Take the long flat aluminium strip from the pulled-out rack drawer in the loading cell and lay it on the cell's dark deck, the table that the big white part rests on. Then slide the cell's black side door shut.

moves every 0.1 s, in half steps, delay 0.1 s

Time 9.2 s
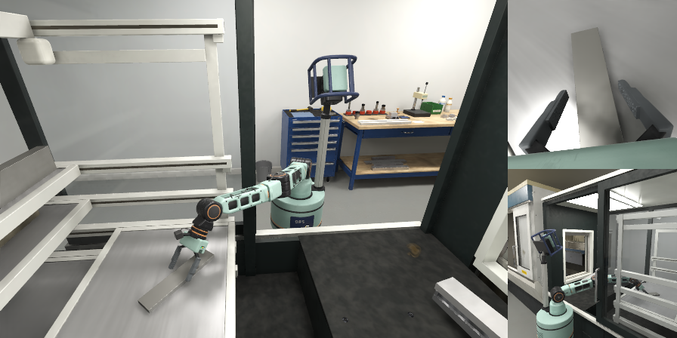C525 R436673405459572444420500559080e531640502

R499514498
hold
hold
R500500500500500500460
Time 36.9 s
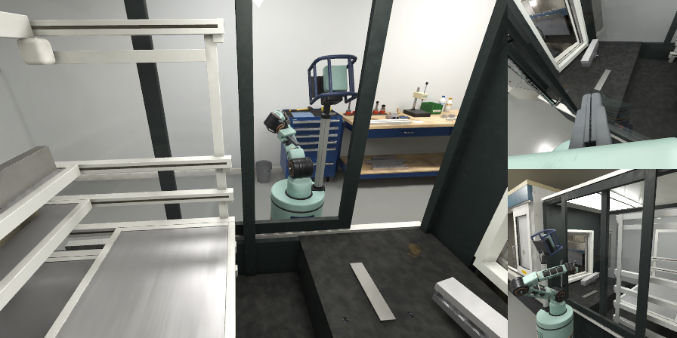C525 R559611543553538424418500443000e550610678

R353510492501530502500
R355512492501530502500
R355512492501528502500
R353514491501528502500
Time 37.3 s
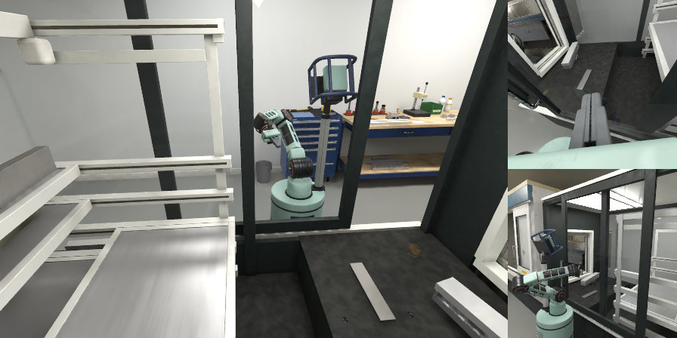C525 R534612542539538416409500458000e551607676

R353514491501526502500
R354516490500526500500
R354516490500526500500
R355518487500526500500
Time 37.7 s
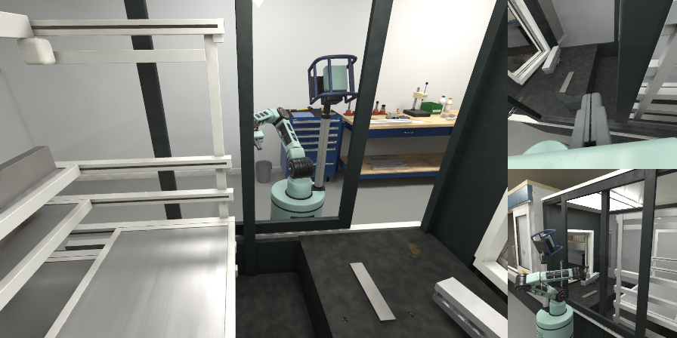C525 R509615540526538411404500472000e545603672

R357518486501526502500e451478461
R357518486501524502500e449480460
R357520486501524502500
R357522486500522500500
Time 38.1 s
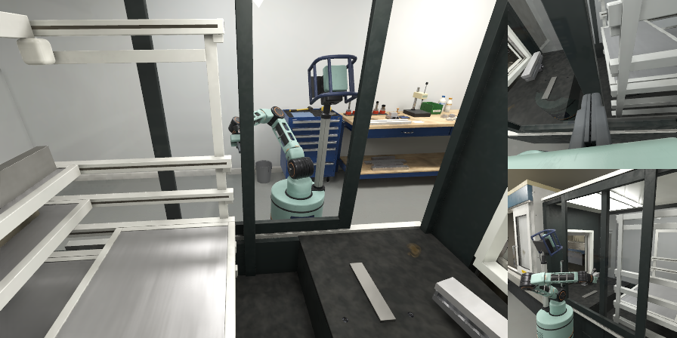C525 R488618539515538409401500484000e536600666

R356522484500522500500
R358522484500522500500
R358522484499522503500
R358524484499520503500
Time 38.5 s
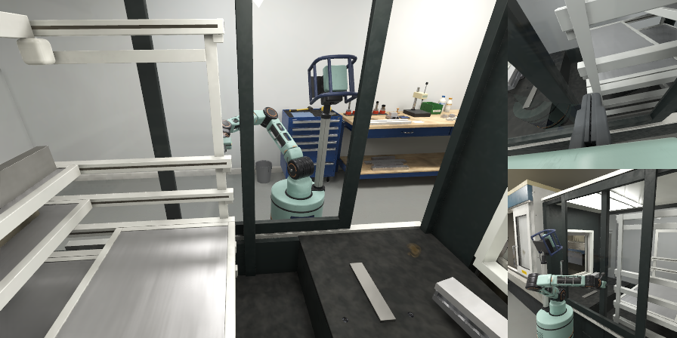C525 R460622536502538407400501498000e525601659

R358524484499520503500
R358524484500520500500
R360522483500520500500e431514441
R358522484500522500500
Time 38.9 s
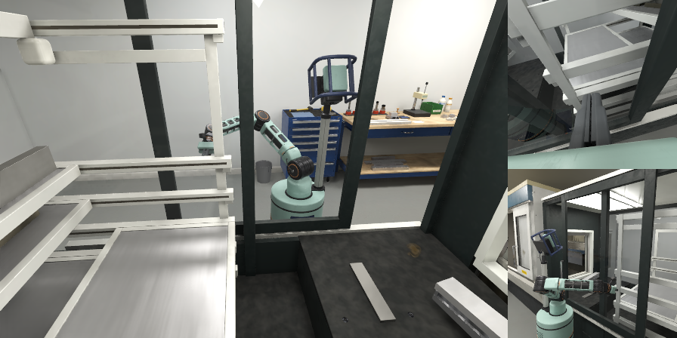C525 R436626533492537407400500509000e512604651

R358524484499522503500
R359524485499522503500
R359524485499520503500
R359522485500520500500
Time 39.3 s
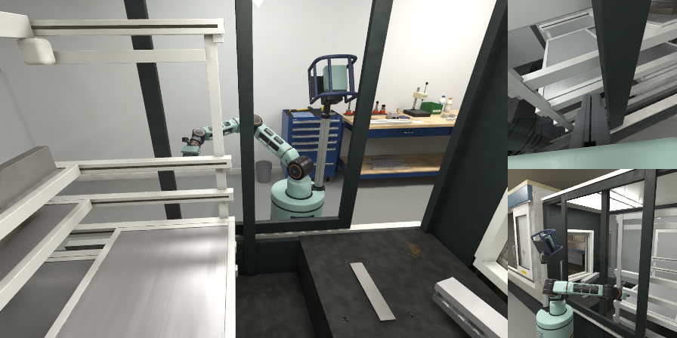C525 R415629530482537409402500519000e500608641

R363522484500520500500
R373520486501520502500
R386518486499518503500
R410512491499514503500
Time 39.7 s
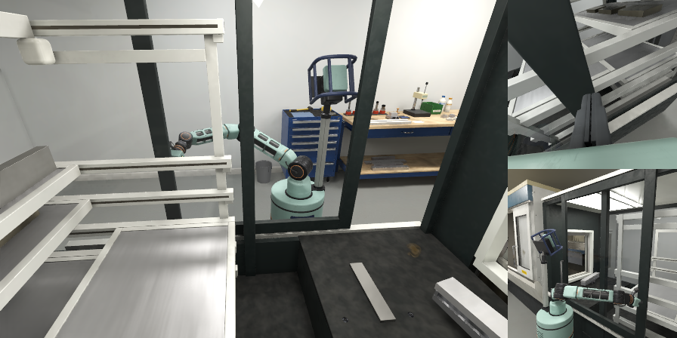C525 R388634527471536411405501531000e488616627

R436508494
R463502497501506502500
hold
hold
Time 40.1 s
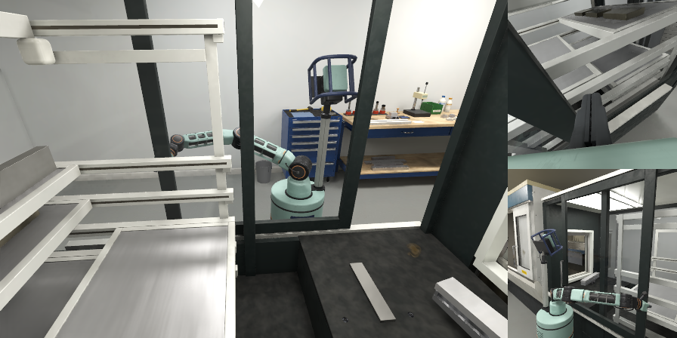C525 R376636526466536413407500536000e482622617

hold
hold
R501498488
R502498475
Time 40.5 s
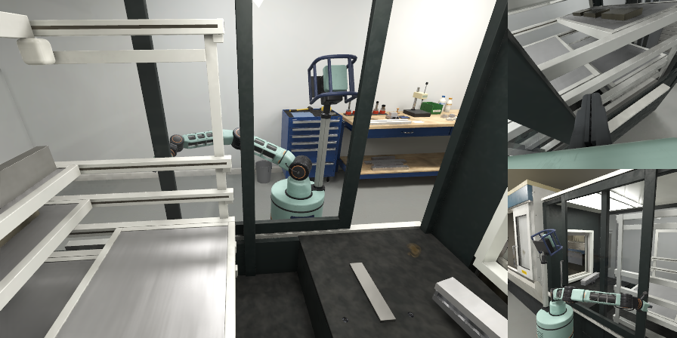C525 R375636526465536414407500537000e482622617

R505500458
R506500447e497492469
R516500438e497488469
R524498436e502484475
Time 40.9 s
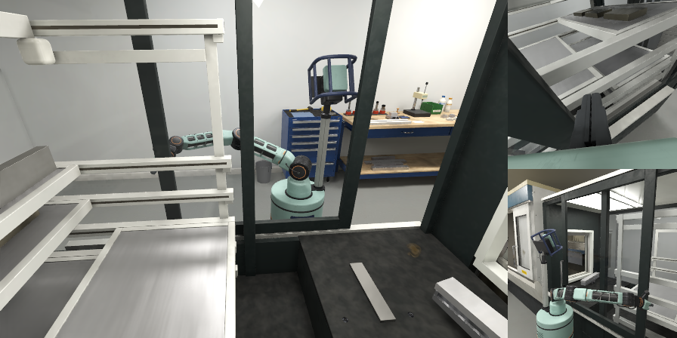C525 R376636519465536413407500537000e481621614

R542498452500498500500e510478502
R557498476500496500500e520472528
R571498496500492500500e527468549
R584498501500490500500
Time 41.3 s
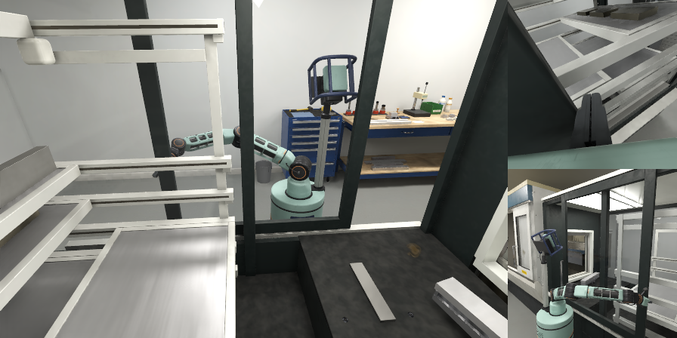C525 R382636512466536413407500537000e483618613

R606494502502486499500
R618492503502484499500
R627488503504482498500
R637484506504482500500
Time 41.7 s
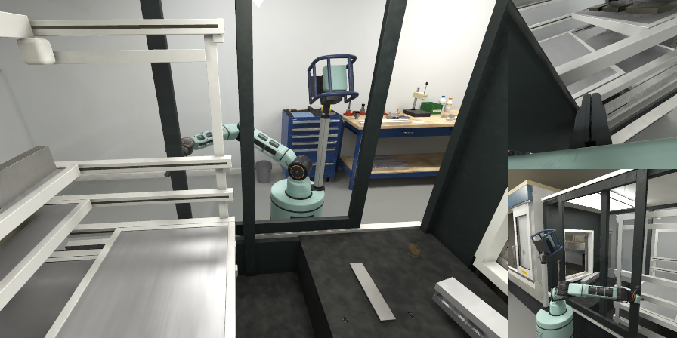C525 R398636512473537411404500530000e488612623

R645482504504482500500
R649482504504480500500
R651482503504480498500e564460552
R647484503504480498500e564460548
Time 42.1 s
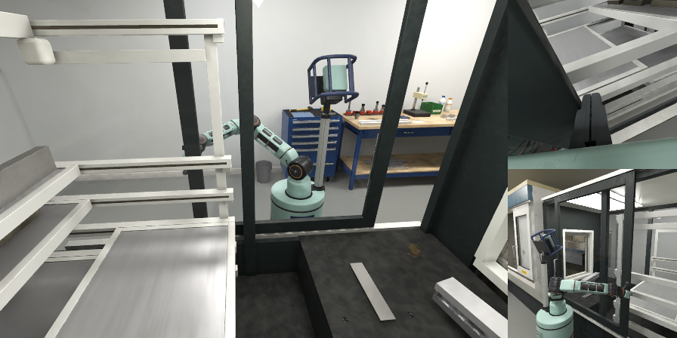C525 R421635514482539410402500520000e498606634

R649480504504482500500
R652478505504482500500
R650478506504482498500
R646478506502484499500
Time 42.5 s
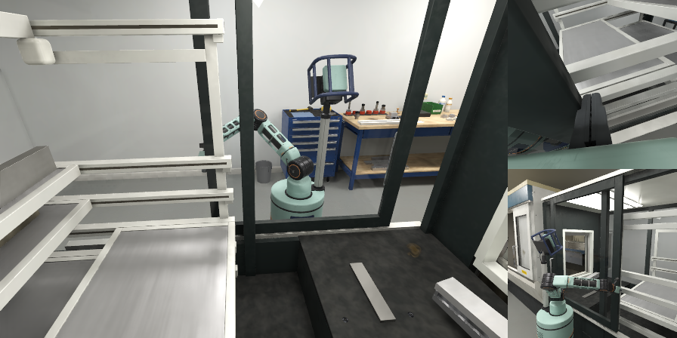C525 R445632515491541409400500510000e508599642

R641478506502484499500
R638480507503486501500
R630480506504486500500
R619480505503488501500
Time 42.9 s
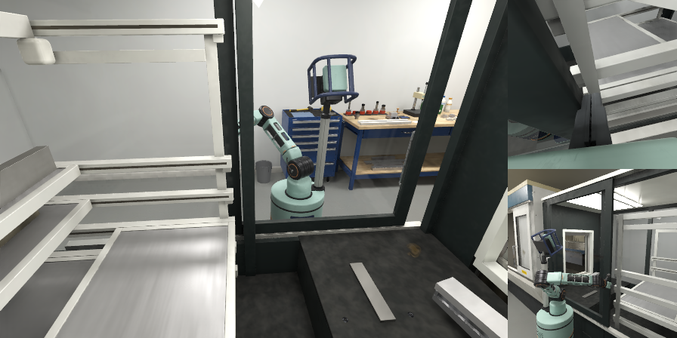C525 R467629517499542409400500502000e519596649

R604482505502490499500
R588484506502492499500
R572488504502492499500
R559488504
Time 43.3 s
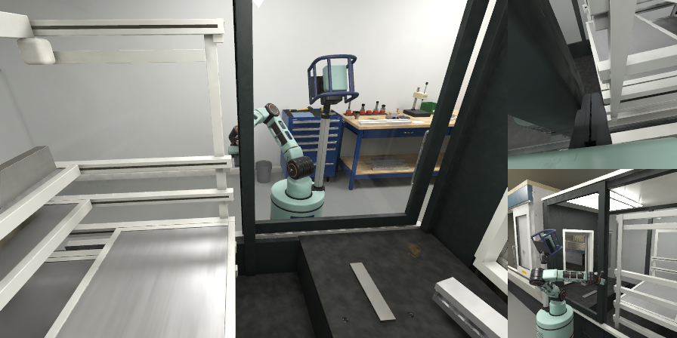C525 R482627518503543410400500497000e528593653

R546490503
R532492503500496500500
R521494502
hold
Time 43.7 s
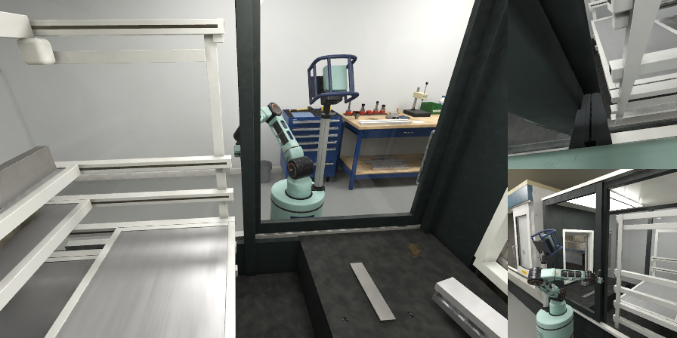C525 R491626518505544410400500494000e531592655

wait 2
R504496500500500500500
R507496501
hold
R509496500
R509496500
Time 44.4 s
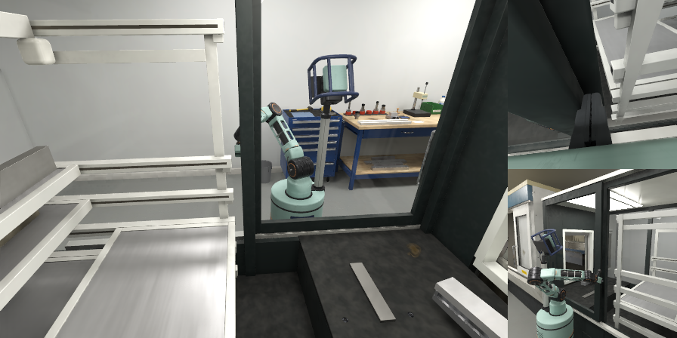C525 R491626518506544410400500493000e532592656

R509496500
R509496500
hold
R509496500
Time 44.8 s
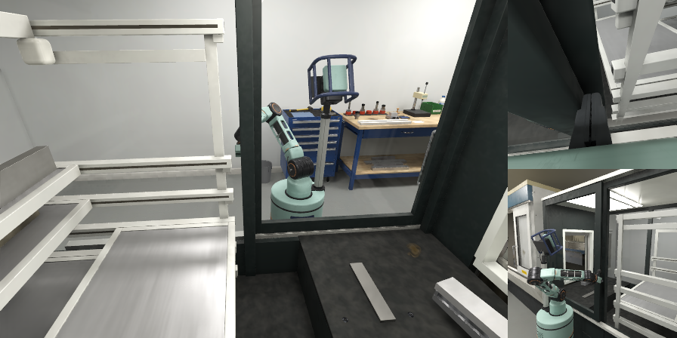C525 R492626518506544410400500493000e532592656

Re510494498
R509496500
hold
hold
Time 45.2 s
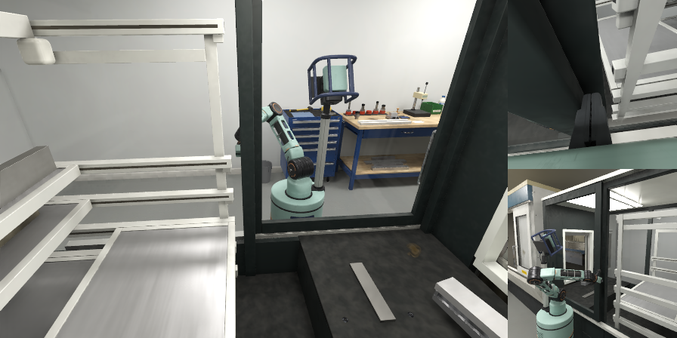C525 R492626518506544410400500493000e533592655

R509496500
hold
R512496501
hold
hold
R513496500
R504498500
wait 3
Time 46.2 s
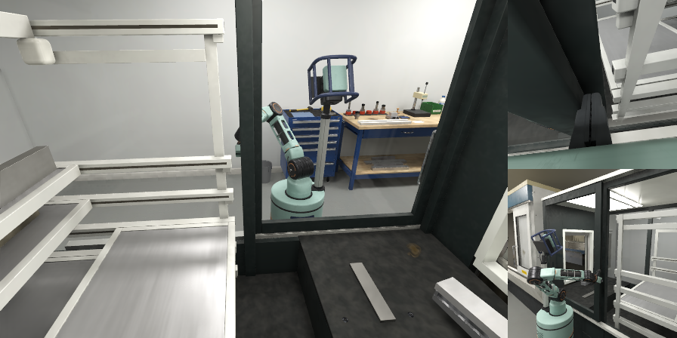C525 R492626518506544410400500493000e533591655

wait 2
R498496514502500499500
R492494530503500501510
R481492555507502501507
R469492571509504500529
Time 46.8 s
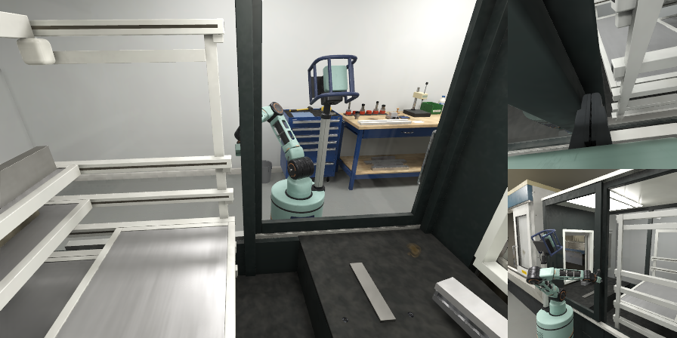C525 R492626520506544411400500493000e534591656

R461496582517510499500
R458498585524516500540
R460500585529522500540
R462504579530524499536
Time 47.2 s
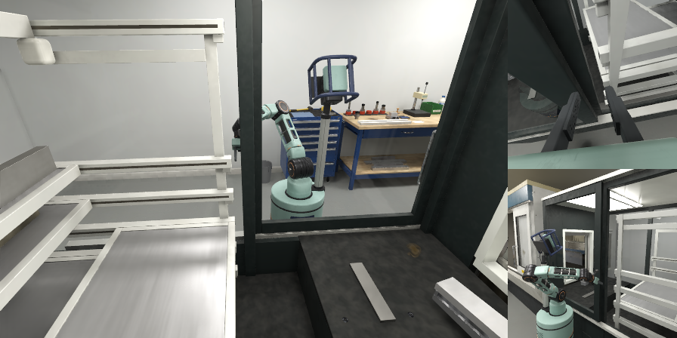C525 R485625535500554416400500500051e544589659

R466504570528524498500
R471504562523520498512
R477502546517516499500
R485500533513512499500
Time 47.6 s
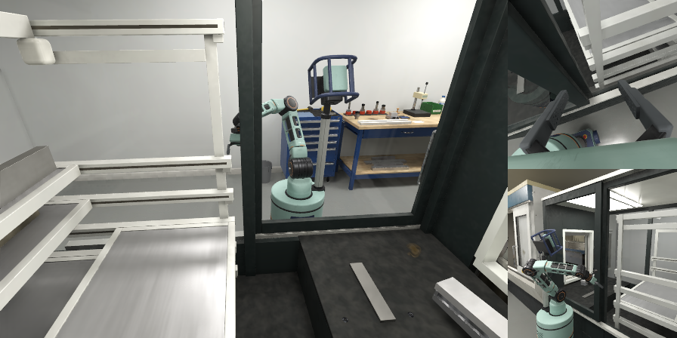C525 R479625547490566426401500514080e556581654

R490500518
hold
hold
hold
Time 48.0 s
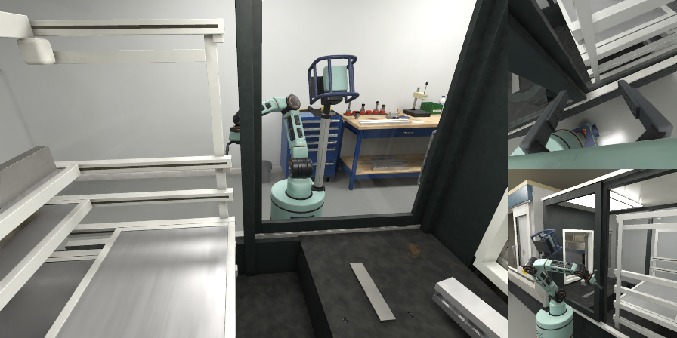C525 R478626550487569429402500518080e560579651

hold
hold
hold
hold
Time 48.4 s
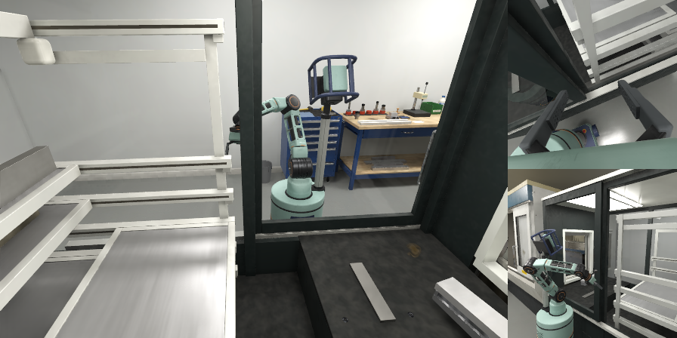C525 R478626550487570429402500518080e560579651

hold
hold
hold
hold
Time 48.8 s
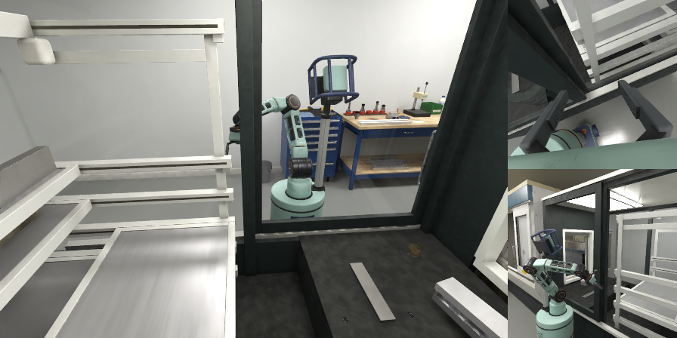C525 R478626550487569429402500518080e560579651

done
